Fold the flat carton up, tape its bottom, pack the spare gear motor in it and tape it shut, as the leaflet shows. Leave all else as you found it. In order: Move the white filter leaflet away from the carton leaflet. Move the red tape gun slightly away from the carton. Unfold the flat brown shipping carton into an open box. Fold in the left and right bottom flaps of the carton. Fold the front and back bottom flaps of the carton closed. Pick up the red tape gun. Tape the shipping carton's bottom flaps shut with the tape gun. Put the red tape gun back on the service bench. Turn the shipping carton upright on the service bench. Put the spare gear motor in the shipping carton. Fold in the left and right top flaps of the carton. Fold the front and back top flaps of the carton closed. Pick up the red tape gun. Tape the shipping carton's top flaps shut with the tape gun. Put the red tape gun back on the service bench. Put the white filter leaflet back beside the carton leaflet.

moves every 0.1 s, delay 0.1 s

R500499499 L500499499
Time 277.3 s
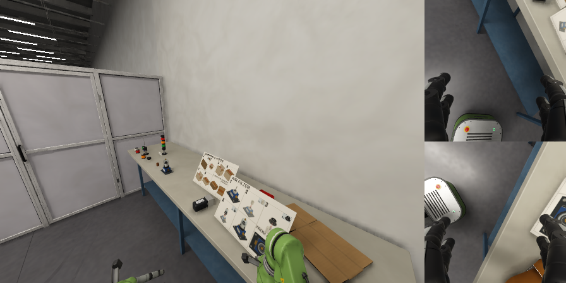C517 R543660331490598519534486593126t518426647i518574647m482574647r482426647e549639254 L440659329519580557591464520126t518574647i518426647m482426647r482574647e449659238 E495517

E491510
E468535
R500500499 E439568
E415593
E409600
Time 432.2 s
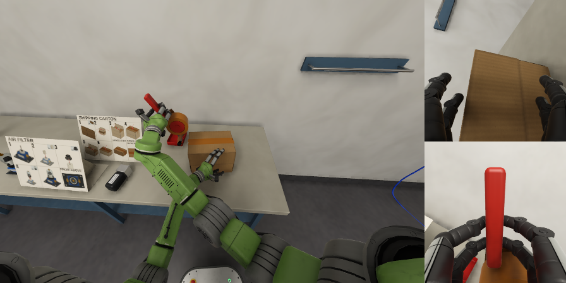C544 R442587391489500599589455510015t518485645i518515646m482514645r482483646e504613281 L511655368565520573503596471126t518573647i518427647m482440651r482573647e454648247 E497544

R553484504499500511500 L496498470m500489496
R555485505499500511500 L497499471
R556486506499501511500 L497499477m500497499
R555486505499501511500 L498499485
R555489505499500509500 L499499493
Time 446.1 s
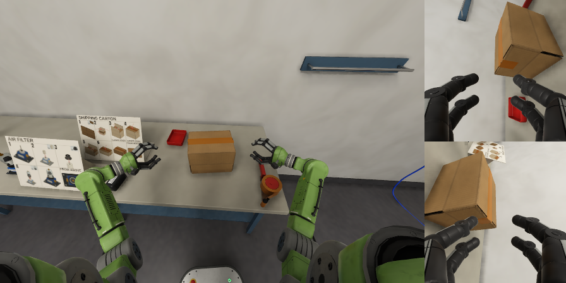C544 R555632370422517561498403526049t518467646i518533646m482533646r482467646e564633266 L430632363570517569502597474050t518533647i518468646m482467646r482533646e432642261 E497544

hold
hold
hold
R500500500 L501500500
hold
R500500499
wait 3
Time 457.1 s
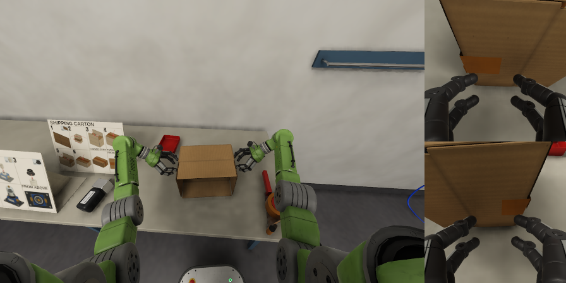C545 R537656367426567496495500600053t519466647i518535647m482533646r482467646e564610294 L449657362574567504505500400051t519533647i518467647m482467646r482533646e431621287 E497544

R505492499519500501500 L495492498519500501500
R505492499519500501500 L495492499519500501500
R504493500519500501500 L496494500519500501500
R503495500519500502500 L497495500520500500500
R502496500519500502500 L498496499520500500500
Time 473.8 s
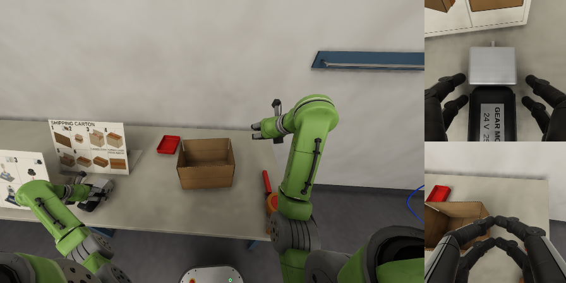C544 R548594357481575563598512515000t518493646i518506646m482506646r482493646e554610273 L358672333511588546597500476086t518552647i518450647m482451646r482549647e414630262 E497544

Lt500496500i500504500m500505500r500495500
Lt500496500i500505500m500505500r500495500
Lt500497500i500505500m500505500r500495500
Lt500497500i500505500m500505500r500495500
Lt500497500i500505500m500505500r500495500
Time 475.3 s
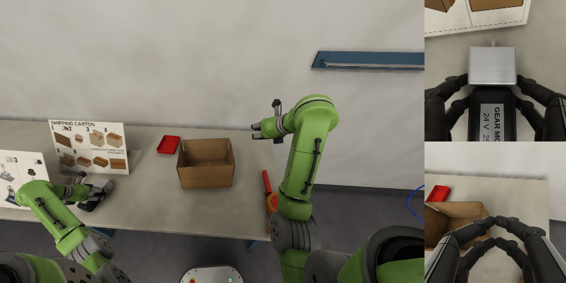C544 R548594357481575563598512515000t518493646i518506646m482506646r482493646e554610273 L358672333511588546597500476058t518533647i518459647m482461647r482532647e414630262 E497544

Lt500493499i500511499m500511499r500489498
Rm500496499 Lt500480494i500532493m500532492r500469490
Lt500467486i500549481m500548480r500454478
Lt500464484i500553478m500552477r500451474
Li500552478m500551477r500452474
L501496499
L501493499
L500486499
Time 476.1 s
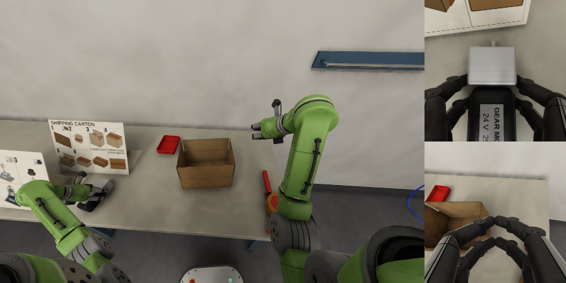C544 R548594357481575563598512515000t518493646i518506646m482506646r482493646e554610273 L358672333511588545597500476053t518530646i518461646m482464646r482529646e414630262 E497544

L500476499
L501465499
L501455498
L502448498
L501444498
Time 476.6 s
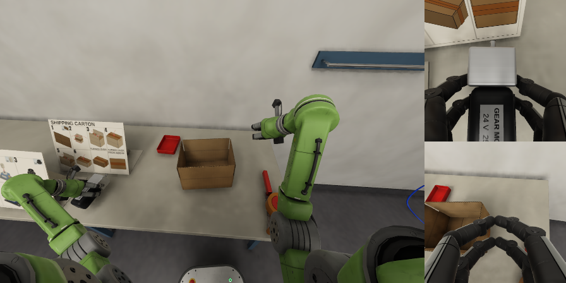C544 R548594356481575563598512515000t518493646i518506646m482506646r482493646e555610272 L358659332511588546597500476053t518530646i518461646m482464646r482529646e413626262 E497544

Ri500497498 L507447500500503500500
L516453503500506500500
L530464507499509500500
Ri500497499 L543474511499513500500
L551481513500516500500
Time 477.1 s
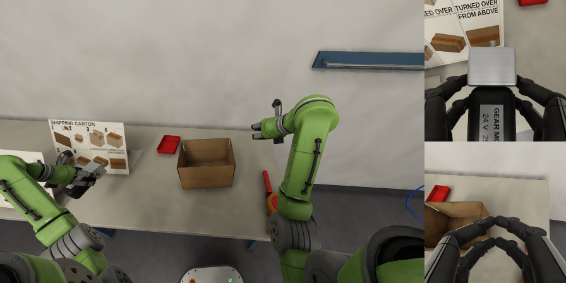C544 R548594357481575563598512515000t518494646i518507646m482506646r482493646e555610272 L366638335515588544595500468053t518530646i518461646m482464646r482529646e413616265 E497544

L554484513500517500500
L554484513500517500500
L553484513500517500500e519487506
L553484513500517500500
Ri500496499 L554484513500518500500
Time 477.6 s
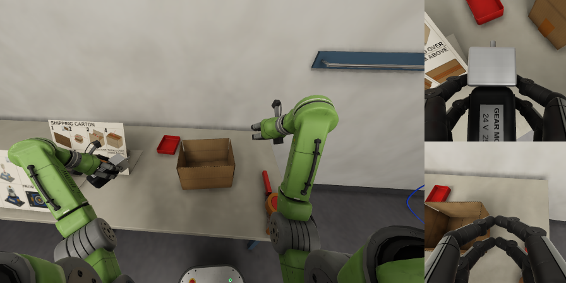C544 R548595356481576563598512515000t518494646i518507646m482506646r482493646e554610272 L393633342527588539581501442053t518530646i518461646m482464646r482529646e422613266 E497544

R502500498500500501500t500502499 L555485513500518500500
Rm500497498r500503498 L555484513500517500500
Ri500496498 L554484513499517500500
R501499498500500500500 L553484513500517500500
Rr500503499 L553484513500517500500
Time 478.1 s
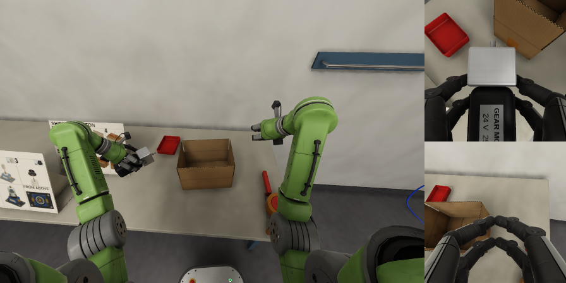C544 R548596356481576563598513515000t518493646i518506646m482506646r482493646e554610272 L420627349537588528560500420053t518530646i518461646m482464646r482529646e431607270 E497544

L553484512500516500500
L554484512500516500500
L553484513500517500500
L553484513500517500500e515488521
L553484513501517500500
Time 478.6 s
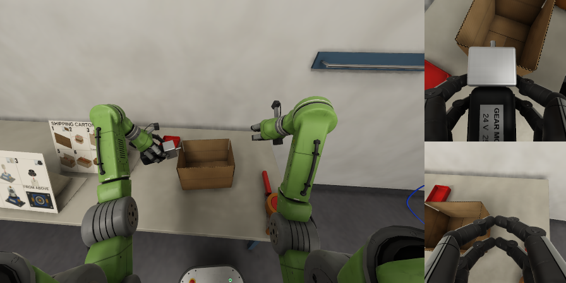C544 R547596356481576563598512515000t518493646i518506646m482506645r482493646e554610272 L447621356544588515534499406053t518530646i518461646m482464646r482529646e438599277 E497544

L552485512501516500500
Re500500502 L550485512501515500500e518479520
L542487509500513500500
L530489506501510500500
L516492503501505500500
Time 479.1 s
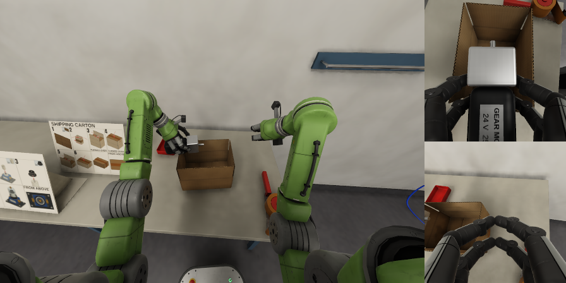C544 R547596356481576563598513515000t518493646i518506646m482506645r482493646e553611272 L473617362547588502507499400053t518530646i518461646m482464646r482529646e447591289 E497544

Rm500496499r500504499
L499495498
hold
L499496498
Rt500502499
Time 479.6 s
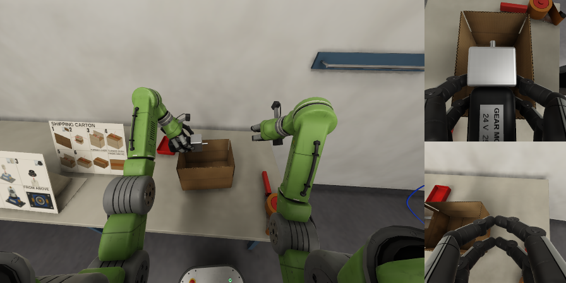C544 R547596356481576563598513515000t518493646i518506646m482506646r482493646e554611272 L475616363547588502505500400053t518530646i518461646m482464646r482529646e449590289 E497544

R501500499 L501496499
R500505501498500500500 L506497499
R498512504496500500500i500497499 L513498499
R496524509494499500500 L524500499
R495535514492499501500 L534500500e515501503
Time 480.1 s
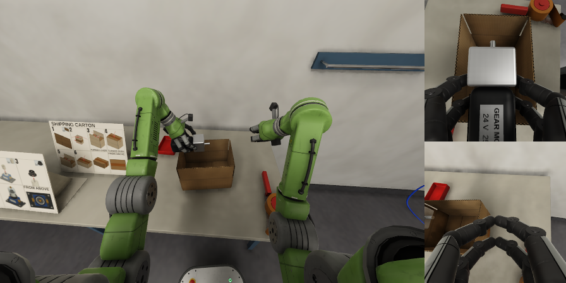C544 R547600358481578559598513515000t518493646i518506646m482506646r482493646e554611272 L478617363547588502505500400053t518530646i518461646m482464646r482529646e450591290 E497544

R494540517490499501500 L539501501e518501504
R494539517490499500500 L539501501501499501500e517500503
R495530512493499500500e498502510 L530500500
R497519507496499500500e499501506 L519498499
R498508501498499500500e500500504 L507496498
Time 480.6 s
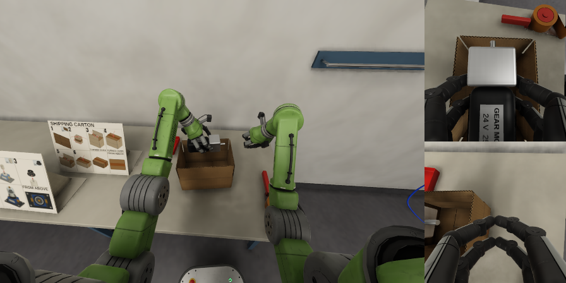C545 R544618366479586546598516514000t518493646i518506646m482506646r482493646e552614277 L496619364546588503506500400053t518530646i518461646m482464646r482529646e457592290 E497544

Re500501503
hold
hold
hold
hold
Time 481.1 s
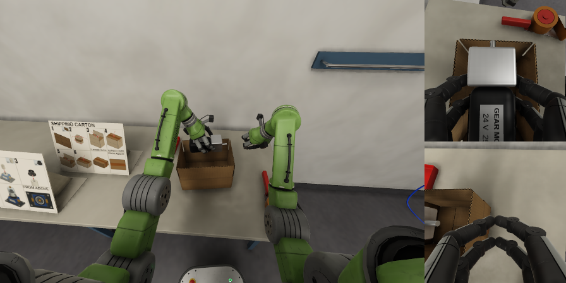C544 R544620366479587545598516515000t518493646i518506646m482506646r482493646e552614278 L497619364547588503506500400053t518530646i518461646m482464646r482529646e458592291 E497544

R499498498
R498497498
Ri500496498
hold
hold
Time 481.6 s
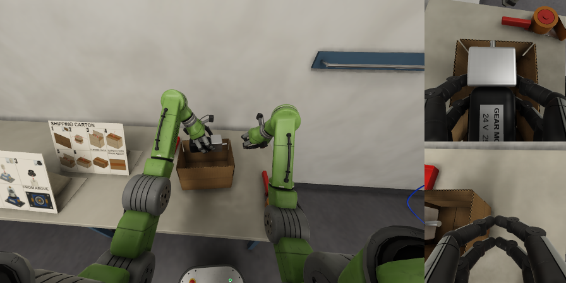C544 R543619366479587545598516515000t518493646i518506646m482506646r482493646e552613278 L497618364547588503506500400053t518530646i518461646m482464646r482529646e458592291 E497544

L499502498
L499508498
L498519497
L498526497
L497533497
L497534498
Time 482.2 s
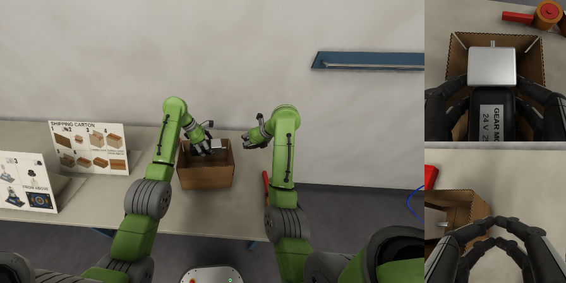C544 R543619366479587545598516515000t518493646i518506646m482506646r482493646e552613278 L497627364547588503506500400053t518530646i518461646m482464646r482529646e458598289 E497544

L498537498
L499538498
L499538497
L499539497
L499537498
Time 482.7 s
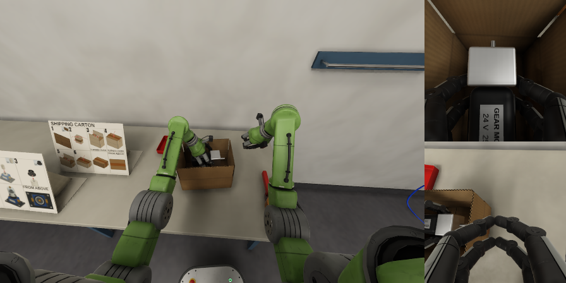C544 R543619366479587545598516515000t518493646i518506646m482506646r482493646e552613278 L497648364547588503506500400053t518530646i518461646m482464646r482529646e457609287 E497544

L499535498
L499528499
L499521498
L499514498
Rm500497499 L499510498
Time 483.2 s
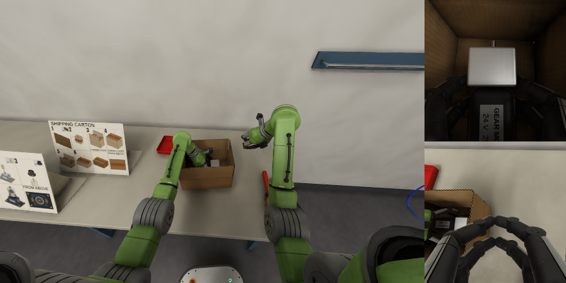C545 R543619366479587545598516515000t518493646i518506646m482506646r482493646e552613278 L497667364547588503506500400053t518530646i518461646m482464646r482529646e457618285 E497544

Ri500497499 L499505499
L500505499500500500500t500473490i500541486m500541485r500462483
Rr500503498e500499502 Lt500491498i500515498m500515498r500486497e500506503
Lt500501500i500500501m500500501r500500501
Lt500501500i500499500m500499500r500501500
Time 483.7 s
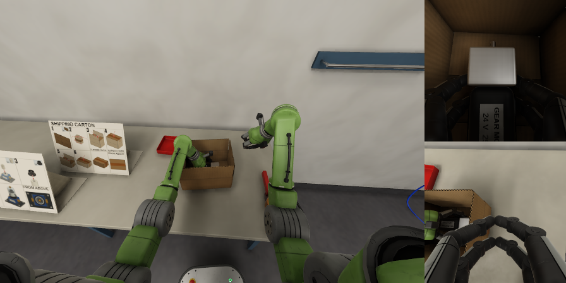C544 R543619366479587545598516515000t518493646i518506646m482507646r482493646e552613278 L497671364547588503506500400054t518530646i518461647m482463646r482529646e457619285 E497544

Rr500503499 Lt500501500i500499500m500499500r500501500
Lt500502499i500499499m500499499r500501499
Lt500507500i500496500m500495500r500507500
Lt500513500i500489499m500489499r500515499
Li500490500m500491500r500513500
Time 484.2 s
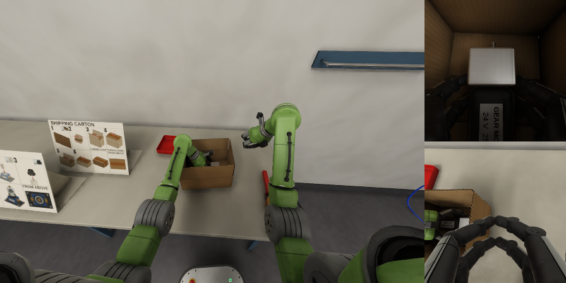C544 R543618367479587545598516515000t518493646i518506646m482506646r482493646e552612279 L497670364547588503506500400062t518535646i518457647m482460647r482533647e457619286 E497544

Li500495500m500496500
Li500501500m500501500
Li500504500
Li500505500m500502500
Rm500496499
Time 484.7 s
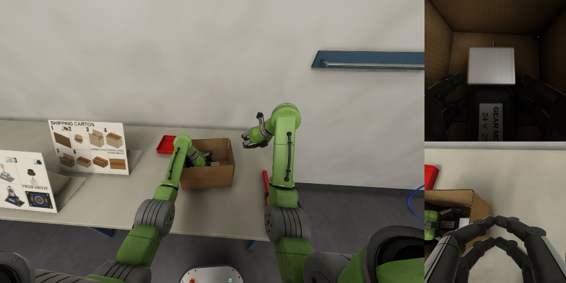C544 R543618367479587545598516515000t518493646i518506646m482506646r482493646e552612279 L497670364547588503506500400079t518546646i518451647m482453646r482545647e457619286 E497544

Rr500504499
Ri500496498m500496498
hold
Rr500504498
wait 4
L499499499
hold
hold
hold
L499494499
L499488499
Rm500497499 L499478499
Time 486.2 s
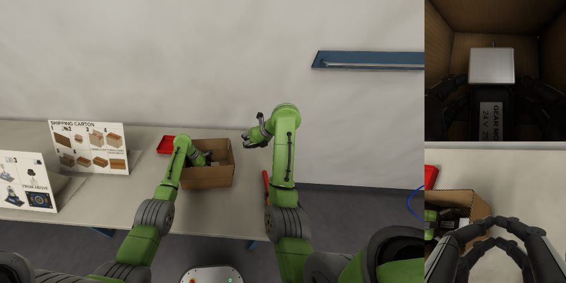C544 R543618367479587545598516515000t518493646i518506646m482506646r482493646e552612279 L496668364547588503506500400076t518546646i518453647m482454647r482545647e457619286 E497544

L500469499t500498500i500503500m500503500r500497500
Rr500503499 L500461499t500496500i500505500m500505500r500495500
L500455498t500496500i500505500m500505500r500495500
L500450499t500495500i500505500m500505500r500495500
L500447499t500495500i500505500m500505500r500495500
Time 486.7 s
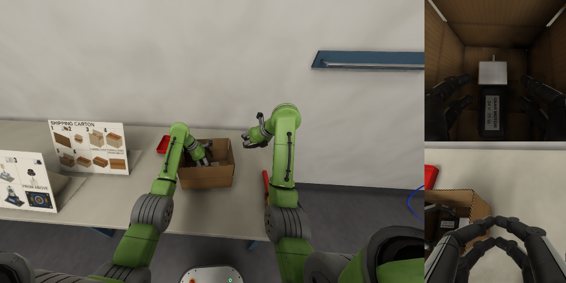C544 R543618367479587545598516515000t518493646i518506646m482506646r482493646e552612279 L496650364547588503506500400068t518542646i518458647m482458647r482541647e457612287 E497544

L500445499t500495500i500505500m500505500r500495500
L499446499t500495500i500505500m500505500r500495500
L496454498499497500500t500495500i500505500m500505500r500495500e499475506
L492464498499493499500t500495500i500505500m500505500r500495500
Ri500497499 L486478497499488499500t500496500i500505500m500505500r500495500
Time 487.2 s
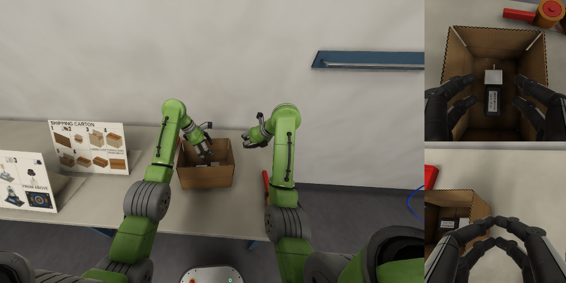C544 R543618367479587545598516515000t518493646i518506646m482506646r482493646e552612279 L495625364547588504509500400053t518534646i518465647m482465647r482534647e457598289 E497544

L481490496498484498500t500496500i500505500m500505500r500495500
L477497496498482498500t500496500i500505500m500505500r500495500
L477499496498481498500t500496500i500505500m500505500r500495500
L477499497499481499500t500496500i500505500m500505500r500495500
L478499497499481499500t500496500i500505500m500505500r500495500
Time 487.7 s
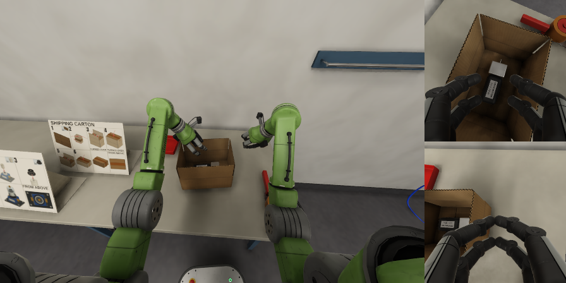C544 R543618367479587545598516515000t518493646i518506646m482506646r482493646e552612279 L484621363546587517541496409038t518527646i518473647m482473647r482526647e453598282 E497544

Rm500496498 L478499497498481498500t500496500i500505500m500505500r500495500
L478499496498480498500t500496500i500505500m500505500r500495500
L478499496498480499500t500496500i500505500m500505500r500495500
L479499496499481499500t500496500i500505500m500505500r500495500
L478499496499481498500t500496500i500505500m500505500r500495500
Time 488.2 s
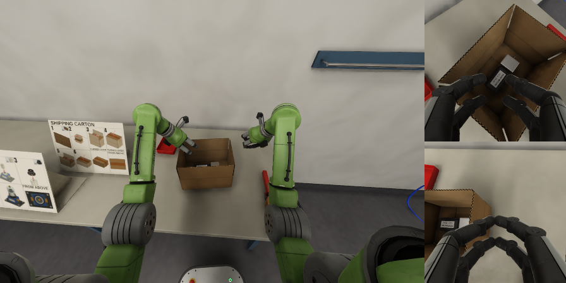C544 R543618367479587545598516515000t518493646i518506646m482506646r482493646e552612279 L474620363541587529567493427026t518521646i518480647m482480647r482520647e450600276 E497544

L478498496499481498500t500496500i500505500m500505500r500495500
L478499497498481498500t500496500i500505500m500505500r500495500
L479499497498481499500t500496500i500505500m500505500r500495500
Ri500496499 L479499497498481499500t500496500i500505500m500505500r500495500
L478498496498481499500t500496500i500506500m500505500r500495500
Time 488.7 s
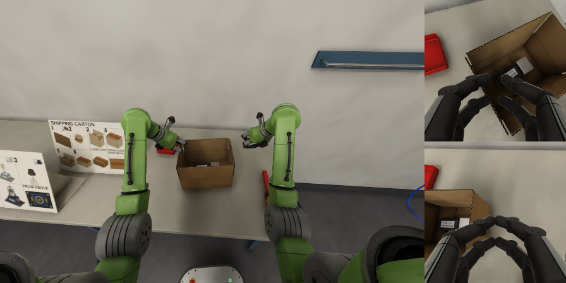C544 R543618367479587545598516515000t518493646i518506646m482506646r482493646e552612279 L463620362532586539588489454012t518515646i518487647m482487647r482512647e448603270 E497544

L479499496498481498500t500496501i500506500m500505500r500495500
Ri500496498 L479499497499480498500t500496501i500506500m500505500r500495500
L479499497499481499500t500495500i500505500m500505500r500495500
L481498497499483499500t500494500m500504500
L486499497499487499500t500495498i500507497m500507497r500493497
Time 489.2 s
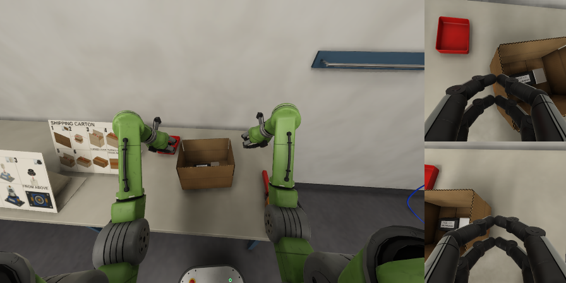C544 R543618367479587545598516515000t518493646i518506646m482506646r482493646e552612279 L451620361520587546598485486000t518508647i518494647m482493647r482507647e447606267 E497544

Rm500497499 L490499498499491499500t500484492i500523487m500523487r500477487
L495499499499495500500t500489495i500516492m500516492r500484492
L498499499t500496499i500506498m500507498r500493498
Lt500497499i500505498m500506498r500494498
Lt500497498r500494497
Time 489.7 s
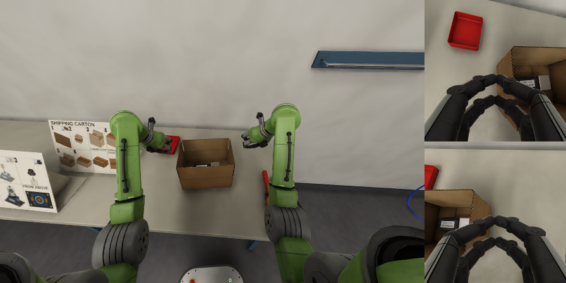C544 R543618367479587545598516515000t518493646i518506646m482506646r482493646e552612279 L447619361515587547599484498000t518507647i518495647m482494647r482506647e447606267 E497544

Li500505497m500506497r500494497
R499501498 L500500499
R497505498e500500500 L501505499e500508502
R494510499 L503511499t500497498r500494497
R490519499 L504520499i500505498m500505497r500495497
R487525499 L506526500
R484529498 L510529499
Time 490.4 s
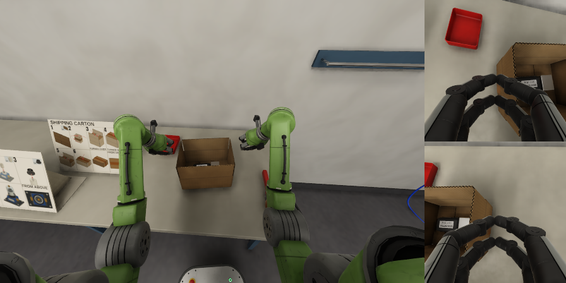C544 R540623367479587544598516515000t518493646i518506646m482506646r482493646e551614277 L449625361515587547599484498000t518507646i518495646m482494647r482506647e447609266 E497544

R481525498 L514523500t500497499m500505498
R478519498 L519515500
R476510498i500497499 L523507500i500504498
R473505498 L526504500m500505498r500496498
R471505498 L528505500
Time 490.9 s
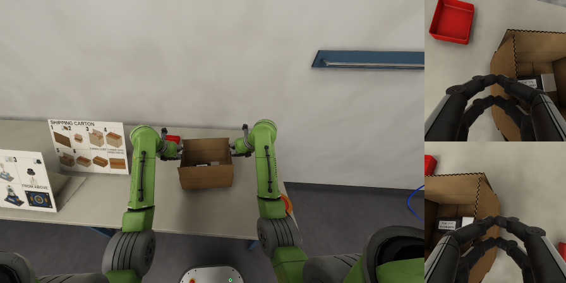C544 R530633367479587545598516515000t518493646i518506646m482506646r482494646e548620274 L457633361515587547599484498000t518508646i518495646m482493647r482505646e450614264 E497544

R471507498m500496498 L529507500
R472509497 L527510500m500505497
R474513497r500501499 L525514500
R477517497 L522517500r500498498
R481520498m500495498r500500499 L518521500t500498498m500505498r500499499
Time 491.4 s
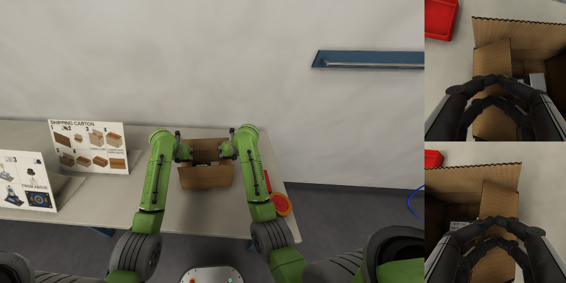C544 R516638366479587545598516515000t518493646i518506646m482508647r482497645e543622273 L470639362515587547599484498000t518507646i518495646m482491646r482503645e453616263 E497544

R484522498m500495498 L514522501r500501500
R488524499 L510523500t500498499
R492523499 L507521500
R496518499 L504517500
R498512499 L502512500
